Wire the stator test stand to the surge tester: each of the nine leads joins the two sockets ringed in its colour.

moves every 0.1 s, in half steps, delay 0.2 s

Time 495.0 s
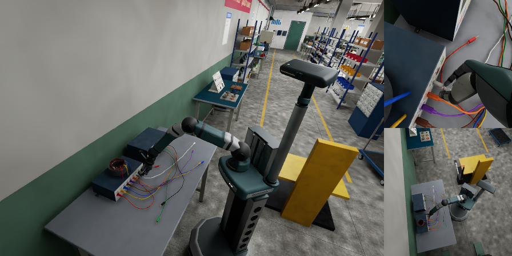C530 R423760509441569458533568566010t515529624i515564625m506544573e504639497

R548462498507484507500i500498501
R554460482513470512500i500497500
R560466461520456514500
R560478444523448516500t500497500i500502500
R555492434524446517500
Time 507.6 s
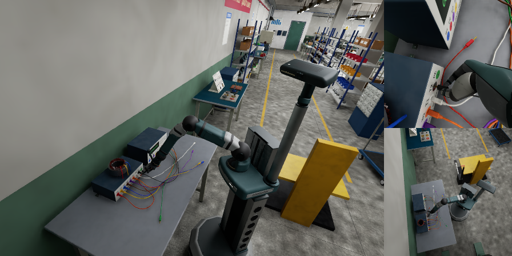C530 R424762518422555469527573562000t514538624i516557625m507545563e505639501

R484498506t506524490i504477490
R487498505t502508497i501492497
R490500503t501499500i500501500
R494500501t502497500i500503500
R501500498t502495500i500504500
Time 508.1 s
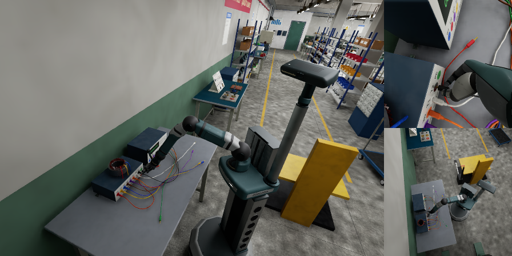C530 R424762519422555469527573562000t511537624i516558625m507545563e505640501

R512500494
R523500489t501497500m500500501
R525500486t501498501m500498504
R523500485t502504501i500495500m499499511
R515498489i500495500
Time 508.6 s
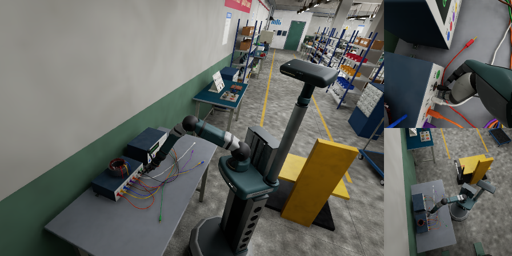C530 R425762518422554469527573562007t513532624i516562625m507545563e505638500

Rt501506500i500495500
R502498497t501506500i501495500
Rt501505500i501494500
R498498499t501505500i501494500
R497498500t500505500i500493499
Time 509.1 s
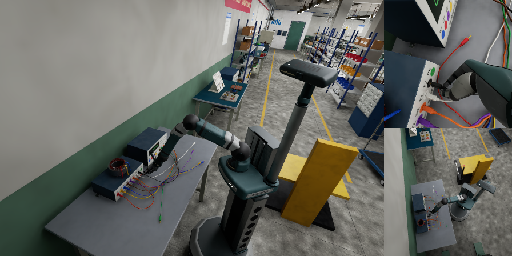C530 R429761516422554469526574562000t515537625i516557626m506544574e506636500

R493498503t500506500i501493498
R490498503t500506499i500496499
R484498506i501496499
R477498508t503513494i503485494m500500498
R471496509t504524488i505473487m500500497
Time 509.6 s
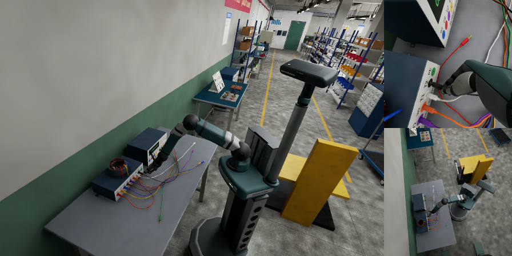C530 R428761516422554469527574562000t513542625i516553626m506544574e506636500

R466494510t506532483i507466481
R470498508t505531484m500500497
R471498509m501500497
Rm501500497
Rm500500497
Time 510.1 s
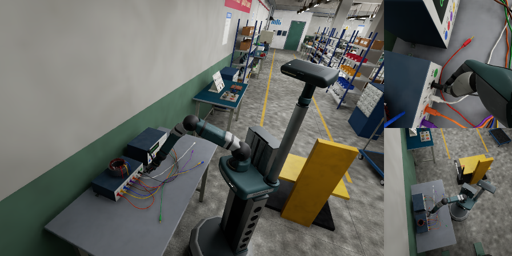C530 R426761517423556469528573562000t512545624i516553626m506544571e505638500

R471498506m500500497
Rm500500497
R472498505t508529485i507468482
R480498500t506519491i504477489m500500501
R490496497t505500498i501496497m500499506
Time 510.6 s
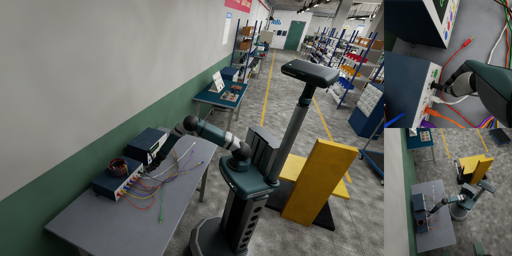C530 R426761517423556469528573562000t511545623i517552626m506544566e505638500

R492496497t504486501i499510500m500500506
R495498497t503485501i499512499m500500506
R501494498t502485501i499512499m500500502
R510492503t500494500i499511500m500500502
R525486506
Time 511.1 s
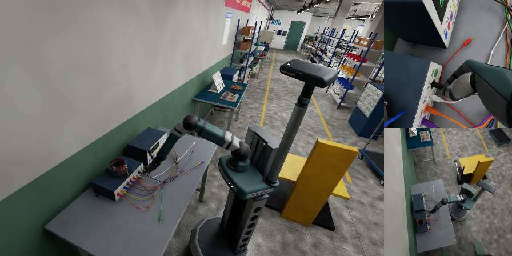C530 R426761516422555469527574562000t515535624i516557625m507544572e505637500

R538478502502498501500i499500501
R546466494507490500500i500497501
R550460484513478499500t500501500
R550460464520464500500
R545468444524454500500t500497501i500502500
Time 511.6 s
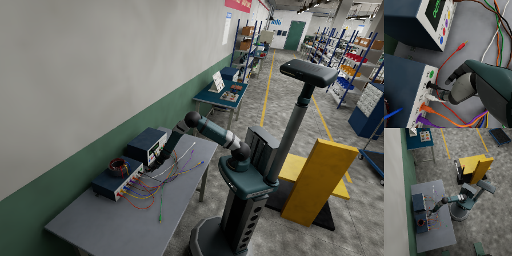C530 R433756517423555468525572565011t515529624i515566625m507544574e509630500

R536480425526448499500
R529492418526448499500t500497500
R524498414524446500500
R523500413526446501500
R523500413525446503500
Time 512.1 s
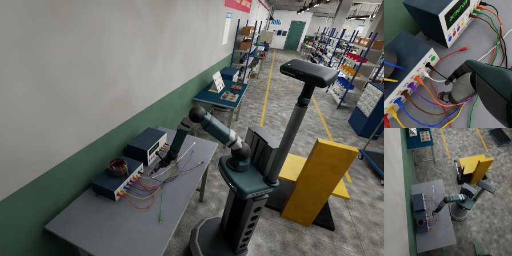C530 R445750502438563453496557582013t515527625i515567626m507544574e513620495

R521500412525446503500
R521500412525446503500
R521502412525446503500
R523502413525448503500
R523502413525448506500
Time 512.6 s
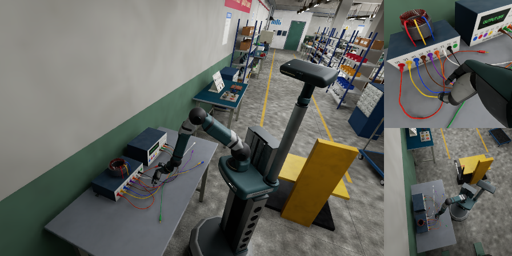C530 R452750481462574445455537581014t515526624i515567626m507544574e513618485

R523504413524446507500
R523508413524446507500
R523518416524448507500
R525526420526448509500
R526538430523452509500
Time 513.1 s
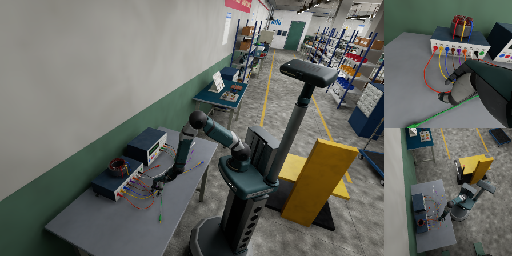C530 R458751460483585451420517557014t515526624i515567626m507544574e513618473

R523544440521460508500
R517538456514472505500
R510526473508484503500
R507514487
hold
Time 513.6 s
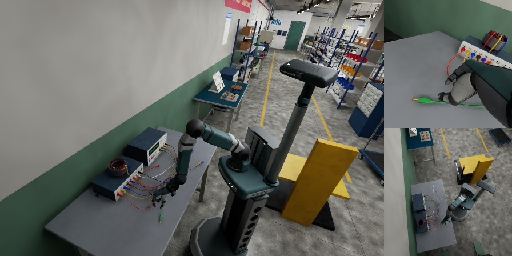C530 R465761445493593464403503525014t515526624i515567626m507544574e510625463

R501500498
hold
R500500500500500500500
R500500500
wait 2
R505504493500498500500t500503499i500497499
R508510486500496500500t500508498i501491498m500500499
R515520476500494500500t500503499i500496499m499500500
